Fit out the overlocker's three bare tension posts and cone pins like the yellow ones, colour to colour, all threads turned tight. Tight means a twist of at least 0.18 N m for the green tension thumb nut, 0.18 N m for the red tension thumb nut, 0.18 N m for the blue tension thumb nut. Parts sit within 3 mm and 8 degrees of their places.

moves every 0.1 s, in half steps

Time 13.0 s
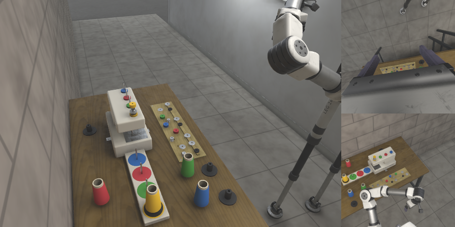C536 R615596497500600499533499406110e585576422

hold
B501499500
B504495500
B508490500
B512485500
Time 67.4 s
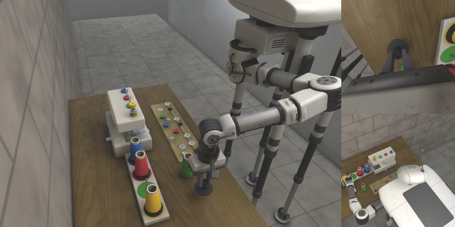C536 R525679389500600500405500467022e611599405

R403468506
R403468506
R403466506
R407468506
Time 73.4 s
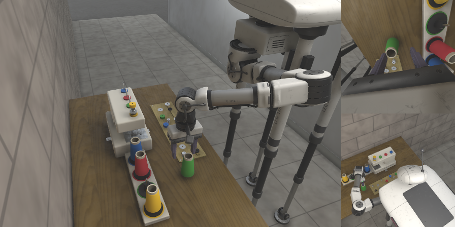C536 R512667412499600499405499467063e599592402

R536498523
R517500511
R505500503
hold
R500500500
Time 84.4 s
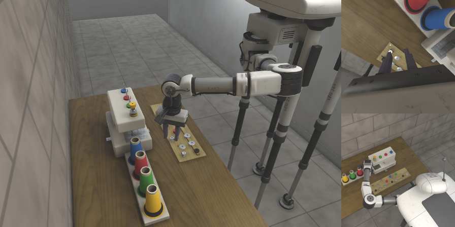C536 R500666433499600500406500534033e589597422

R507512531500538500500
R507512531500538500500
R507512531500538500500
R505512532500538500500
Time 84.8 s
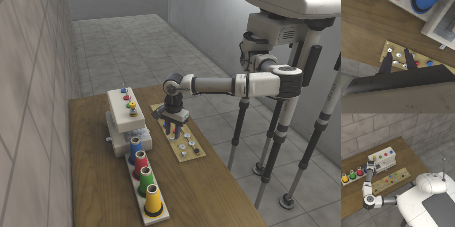C536 R502669439499600500419500559033e590599422

R505512532500538498500
R506512529500538498500
R506512529500538500500
R506512529500538500500
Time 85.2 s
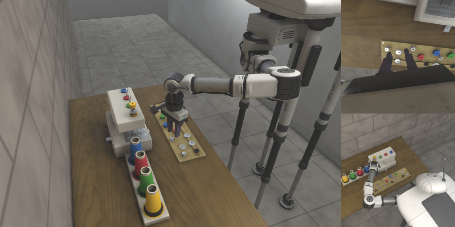C536 R503671446500600500440500580033e589600422

R507512531500538500500
R507512531500538500500
R506512529500538500500e497518497
R506512529500538500500e497518497
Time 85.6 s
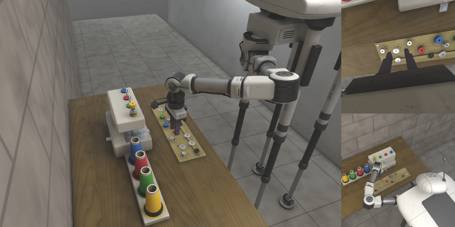C536 R504674453500600500465500594033e588602421

R507510531500538500500
R505512532500538500500
R505512532502538500500
R507512531502538500500
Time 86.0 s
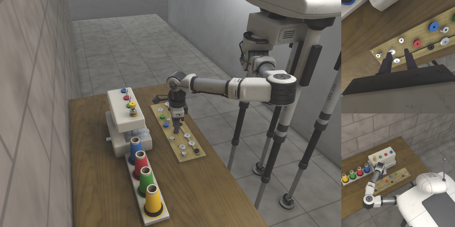C536 R505677459500600500493500600033e586605421

R506510529500538500500
R506512529498538500500
R506512529500538500500
R507512531500538498500
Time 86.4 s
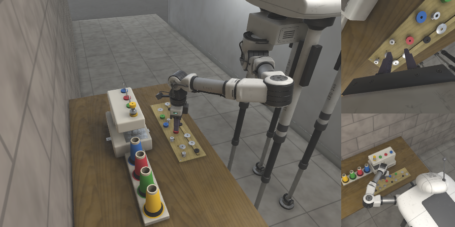C536 R507679466500600500522500598033e584606421

R507512531500538500500
R507512531500540500500
R504512530500538500500
R505512532500538500500
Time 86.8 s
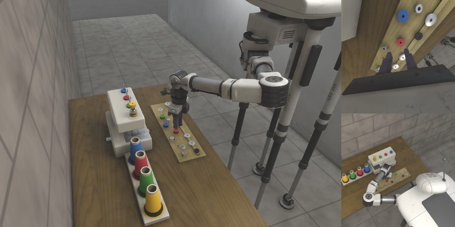C536 R508682472500600500549500587033e581607421

R507512531500538500500
R506510529500538500500
R506512529500538500500
R507512531500538500500
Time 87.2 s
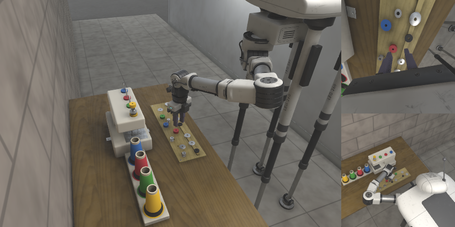C536 R509684479500600500572500570033e578608422

R507512531500538500500
R507512531500538500500
R504512530500538500500e478512505
R504510528500536500500
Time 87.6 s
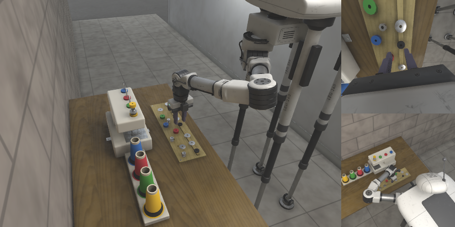C536 R511687486500600500589500546033e573609423

R505508525500530500500
R504506518500522500500
R502504510500514500500
R501502506
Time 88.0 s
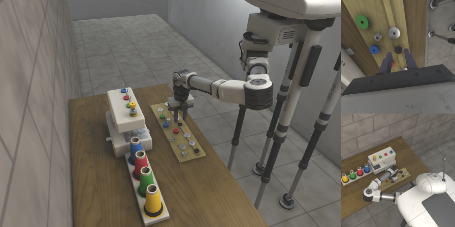C536 R511688489500600500594500533033e570610423

R500500502500502500500
R500500500
hold
hold
R500514500
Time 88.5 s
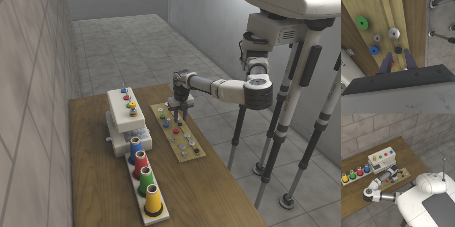C536 R511688489500600500595500532033e570610423

R500526500
R500528500
R500520498
R502510498
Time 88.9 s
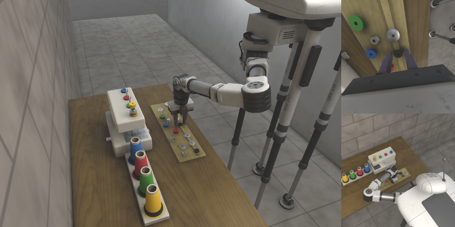C536 R512693489500600500595500532033e569613423

hold
R500500500
R500500500500500500467
hold
hold
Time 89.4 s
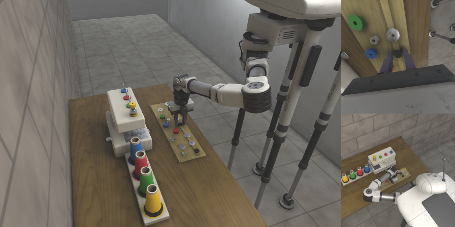C536 R512693489500600500595500532023e570613423

hold
hold
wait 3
R493478497
R485454495
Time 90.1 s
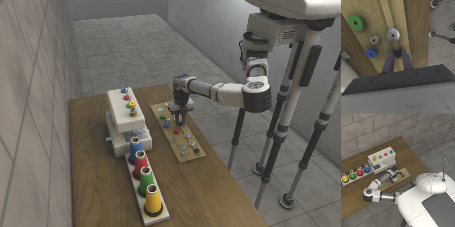C536 R511692489500600500595500532022e570612423

R462436486
R440428478
R431422474
R429422472
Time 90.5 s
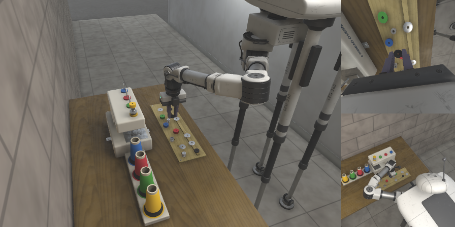C536 R500677484500600500595500532022e566605425

R429422472
R429422474
R431422472
R431422472
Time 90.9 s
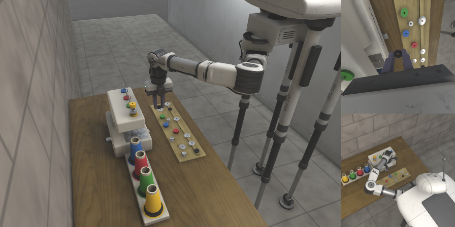C536 R485660478500600500595500532022e560598429

R431422472
R431422474
R433428475
R440438478
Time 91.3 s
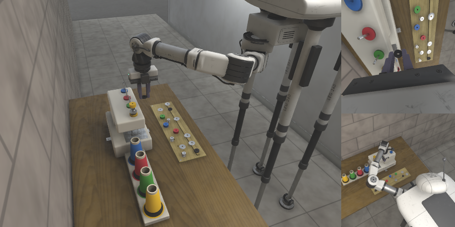C536 R470643473500600500595500532022e551592435

R453454481
R464472485
R464488485
R460498484
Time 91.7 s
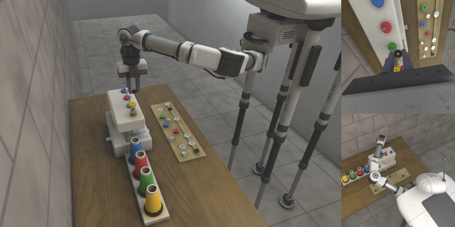C536 R461636469500600500595500532022e545589439

R471510488
R487516495
R496510499
hold
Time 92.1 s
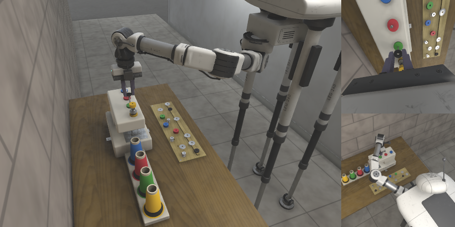C536 R457638468500600500595500532022e542591441

hold
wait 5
R502500498
R502504498
R502508498
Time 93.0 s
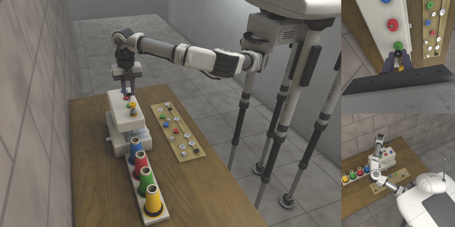C536 R457638467500600500595500532022e542591441

R500510498
R500510500
R500512500
R500512500
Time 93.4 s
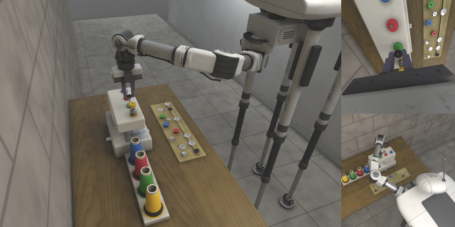C536 R457641467500600500595500532022e542592440

R500512500
R500512500
R500510500
R500510498
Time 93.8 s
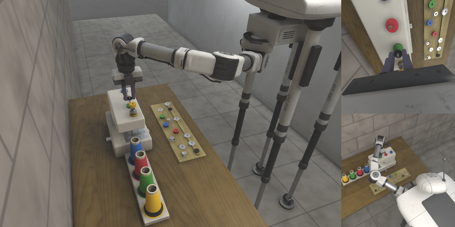C536 R457643467500600500595500532022e542593440

R500510498
R500512500
R500512502
R500512500
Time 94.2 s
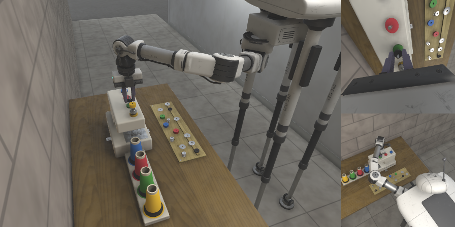C536 R457645467500600500595500532022e542594439

R500510500
R500510500
R500512500
R500512500
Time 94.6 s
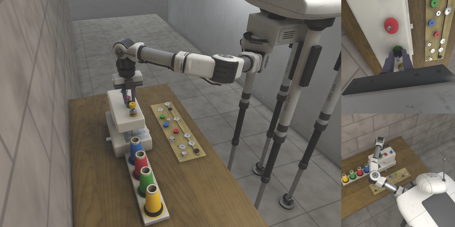C536 R457648467500600500595500532022e542595439

R500510500
R500510500
R500508500
hold
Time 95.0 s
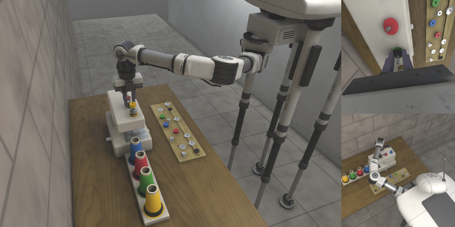C536 R457650467500600500595500532022e542596439

R500502500
hold
hold
R500502500500500500510
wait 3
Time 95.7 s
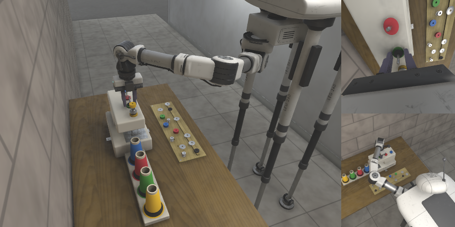C536 R457650467500600500595500532031e542596439

hold
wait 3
R502480500
R502456500
R506436499500496500500
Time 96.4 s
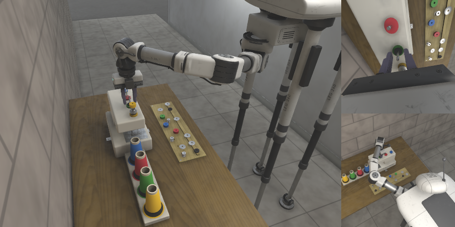C536 R457646467500600500595500532032e542594439

R516434497500494500507
R534454489500486500500
R552480485502480500500
R560494483502476500500
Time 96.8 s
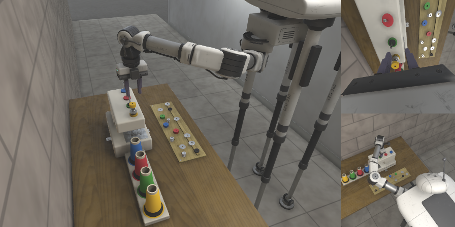C536 R464636465500600500591500542039e549589437

R558500484500476500500
R546502486500482498500
R535510491500486498500
R537530490500486500500
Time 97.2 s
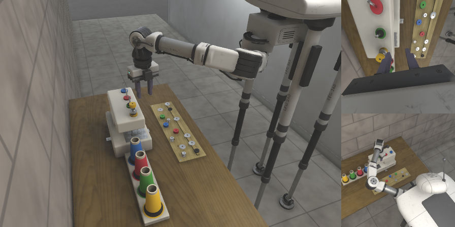C536 R474636462500600500584500554039e558588432

R544552486500482500500
R554570482502478500500e549532471
R558580484502476500500e555538470
R560582483500476500500
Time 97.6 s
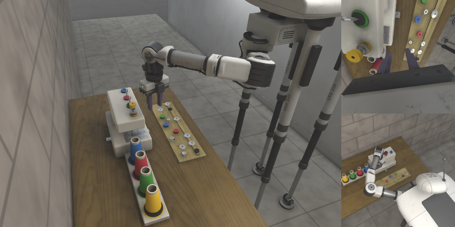C536 R485650459500600500575500567039e569593426

R560582483500476498500
R561582481500476498500
R561582481500476500500
R560582483500476500500
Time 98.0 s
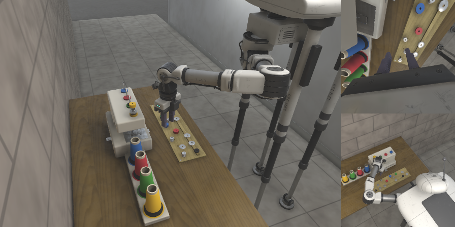C536 R498668455500600500561500579039e582600422

R558580484500476500500
R554574484500478500500
R548564486502482500500
R535546491502486500500
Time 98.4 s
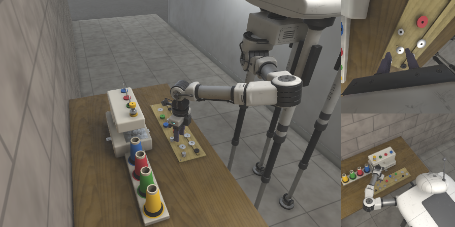C536 R510684452500600500548500588039e592607421

R521528493500490500500
R510512498
hold
R500500500
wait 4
R500500498
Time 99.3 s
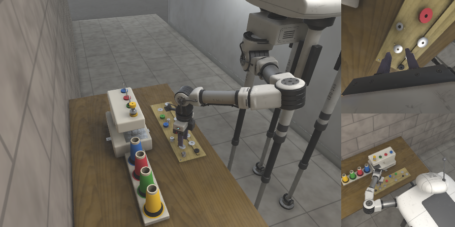C536 R513688451500600500544500590039e595608420

hold
R500500498
hold
hold
R500514502
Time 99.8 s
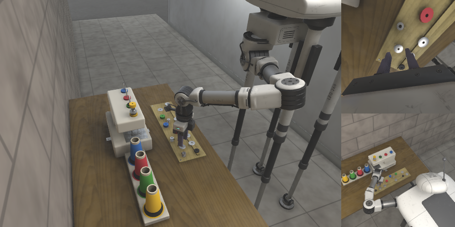C536 R513688451500600500544500590039e595608420

R500530502
R500532500
R500524500
R500518500
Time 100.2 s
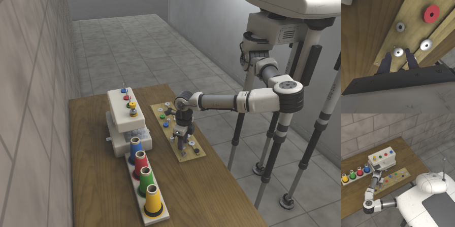C536 R513694451500600500544499590039e594611420

R500514500
hold
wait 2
R500502500500500500462
hold
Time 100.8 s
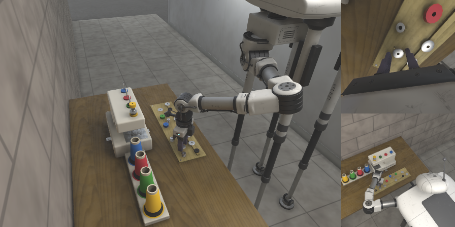C536 R513695451500600500544500590038e594612420

hold
hold
hold
hold
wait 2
